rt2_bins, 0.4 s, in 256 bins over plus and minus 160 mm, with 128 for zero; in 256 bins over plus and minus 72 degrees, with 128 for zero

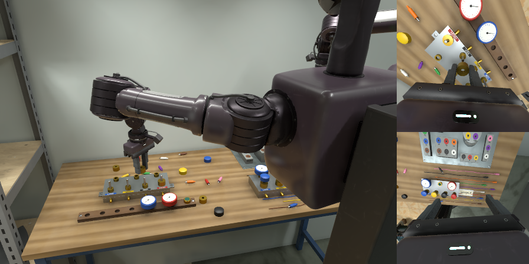R 405 -313 344, 0 0 -100, 0 -100 0, 110. L 514 380 116, 0 0 -100, -57 82 0, 29. Base. Camera -369 511 673, 84 -34 -42, -38 -93 1

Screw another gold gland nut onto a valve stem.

0 128 128 128 128 128 128 0 124 124 116 128 128 128 202 128 128 128
